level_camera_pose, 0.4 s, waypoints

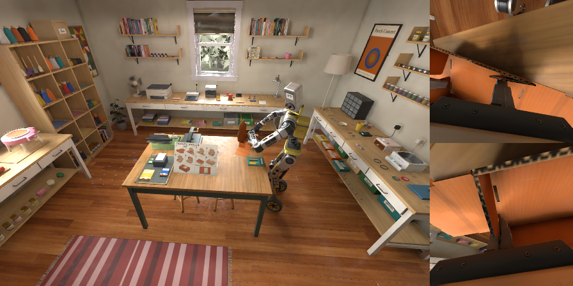R 435 1202 1904, -46 87 20, -40 0 -92, 2. L 426 1197 1710, 14 94 31, -40 34 -85, 0. Base. Camera 1234, 0 56 83, 100 0 0
R609801726454587520460500408002 L607799677514594531460534415000 B500500500

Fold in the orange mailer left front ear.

R609802726456588519461501408003 L608800678514594531460534415000
